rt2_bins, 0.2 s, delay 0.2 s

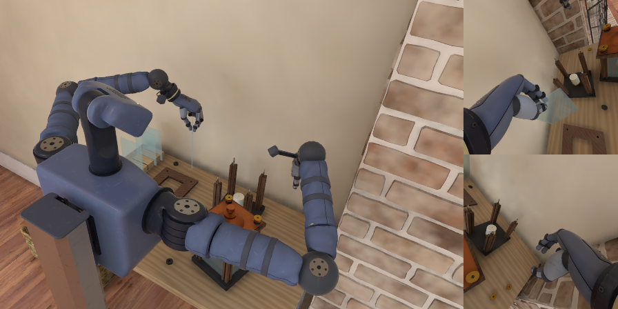R 477 -365 1204, 5 2 -100, 94 33 6, 38, tips 15 21 124, 24 73 126, 6 74 126, -10 40 66, -21 39 59. L 551 87 1184, 3 -10 -99, -54 84 -10, 0, tips 15 -41 124, 24 -53 125, 4 -52 125, -10 -41 58, -20 -39 54. Base. Camera -450 -606 1994, 71 36 -61, 51 -86 7

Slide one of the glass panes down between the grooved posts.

0 128 128 128 128 128 128 154 128 128 128 128 128 128 128 128 128 128 128 128 128 128 128 127 96 142 129 129 100 254 128 128 128 128 128 128 128 128 128 128 128 128 128 128 128 128 128 128
